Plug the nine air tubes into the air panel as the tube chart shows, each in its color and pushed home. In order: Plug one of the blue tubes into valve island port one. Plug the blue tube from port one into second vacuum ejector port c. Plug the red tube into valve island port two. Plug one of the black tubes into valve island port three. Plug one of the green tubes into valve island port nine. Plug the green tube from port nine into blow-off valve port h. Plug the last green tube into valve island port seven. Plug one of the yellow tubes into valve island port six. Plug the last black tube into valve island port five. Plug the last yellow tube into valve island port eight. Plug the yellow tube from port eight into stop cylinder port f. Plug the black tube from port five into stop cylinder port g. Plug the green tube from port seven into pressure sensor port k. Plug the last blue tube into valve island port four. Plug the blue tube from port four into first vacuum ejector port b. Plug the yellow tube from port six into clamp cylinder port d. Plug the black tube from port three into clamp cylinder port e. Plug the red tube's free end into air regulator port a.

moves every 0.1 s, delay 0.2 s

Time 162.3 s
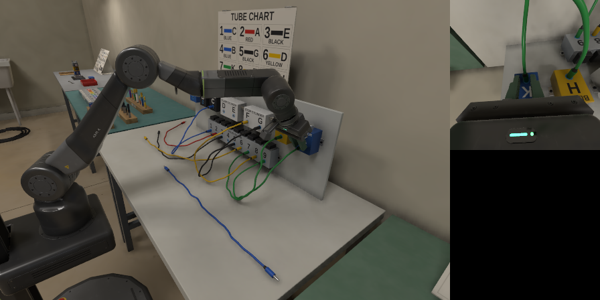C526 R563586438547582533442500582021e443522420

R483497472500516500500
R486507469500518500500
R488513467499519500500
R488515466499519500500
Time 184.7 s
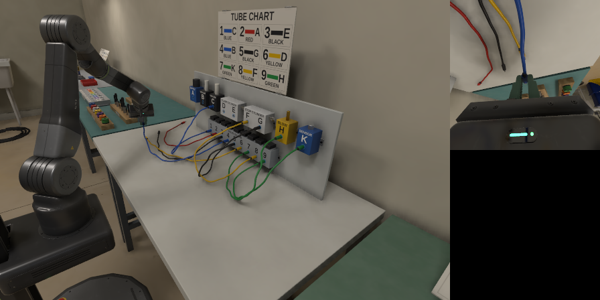C526 R394613556482582555405500469011e379504458

R538482502501519499500
R538482503500519499500
R538482502500520500500
R538482501500520500500
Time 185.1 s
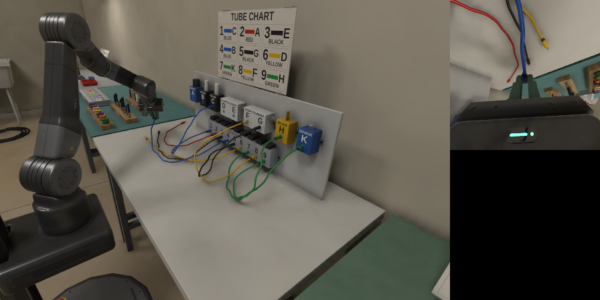C526 R411606558498582558400500497011e380503455

R537481501500519499500
R538482501500519499500
R538482501501519500500
R537482501501519500500
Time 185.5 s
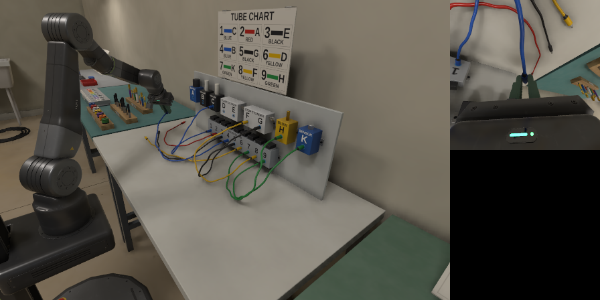C526 R427598559515582555403500526011e382504455

R538482500500520500500
R537483500500520499500
R535486502500518499500
R532490503500517500500
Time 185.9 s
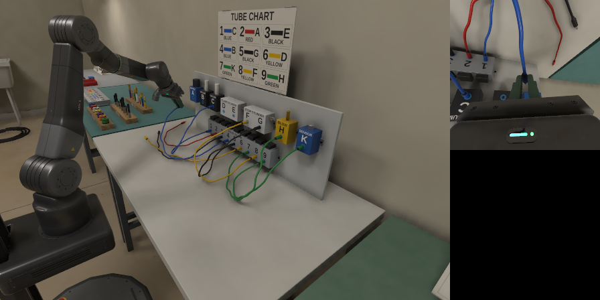C526 R442591560528582550413500549011e386505458

R528497506500516500500
R522502507500514499500
R515504506500509499500
R509502503500505500500
